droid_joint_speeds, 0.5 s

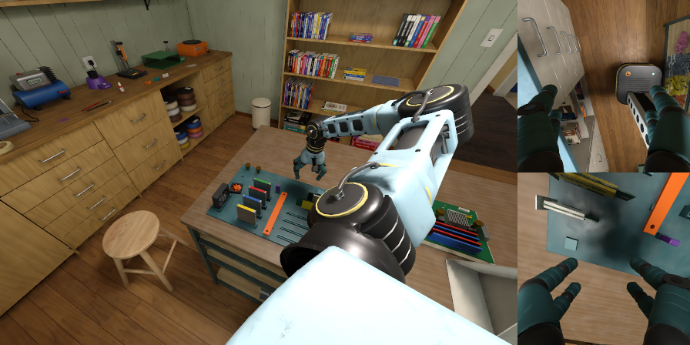R joints 49 109 -85 90 -79 54 131, 262 -644 105, 3 -7 -100, 87 49 0, 64, tips 19 -40 131, 19 40 131, -19 40 131, -19 -40 131. L joints 99 104 -96 139 -90 93 -55, 299 357 231, 0 0 -100, 0 -100 0, 112, tips 19 66 131, 19 -66 131, -19 -66 131, -19 66 131. Torso joints 755. Base. Head -55 44. Camera 98 -68 659, 41 -59 -70, -82 -57 0

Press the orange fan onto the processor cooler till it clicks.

[0.07, -0.52, 0.48, -0.05, -0.32, 0.55, 0.57, 0.43, 0.000, 0.000, 0.000, 0.000, 0.000, 0.000, 0.000, 0.000, 0.000, 0.000, 0.000, 0.000, 0.00, 0.00, 0.00, 0.00, 0.00, 0.00, 0.00, 0.00, 0.000, 0.000, 0.000, 0.000, 0.000, 0.000, 0.000, 0.000, 0.000, 0.000, 0.000, 0.000, 0.000, 0.000, 0.000, 0.000, 0.00, 0.00]
